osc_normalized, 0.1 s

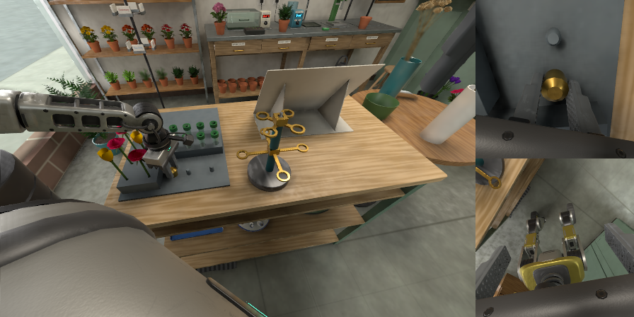R 327 -96 422, 0 0 -100, 0 -100 0, 110. L 304 407 33, 0 0 -100, -94 -35 0, 28. Base. Head 30 48. Camera 108 39 484, 58 33 -74, 50 -87 0

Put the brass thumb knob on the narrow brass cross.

[0.000, 0.000, 0.000, 0.000, 0.000, 0.000, -1.00, 0.002, -0.003, 0.036, 0.000, 0.000, 0.000, 1.00, 0.000, 0.000, 0.000, 0.000, 0.000]
